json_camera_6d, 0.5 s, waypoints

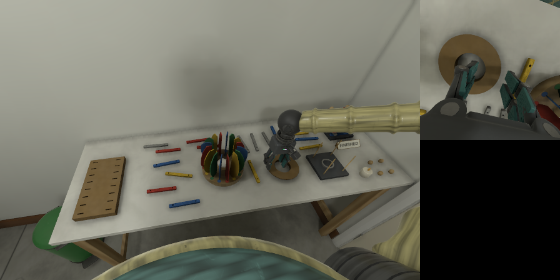R 283 97 833, 1 69 73, -99 12 -10, 58. Base. Camera 729, 0 -69 -73
{"arm": {"position": [0.283, 0.097, 0.833], "rotation": [0.157, 0.715, -0.681, -0.988, 0.121, -0.100], "gripper": 0.058}, "base": [0.000, 0.000, 0.000]}

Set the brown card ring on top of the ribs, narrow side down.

{"arm": {"position": [0.281, 0.116, 0.858], "rotation": [0.156, 0.716, -0.681, -0.988, 0.121, -0.100], "gripper": 0.058}, "base": [0.000, 0.000, 0.000]}
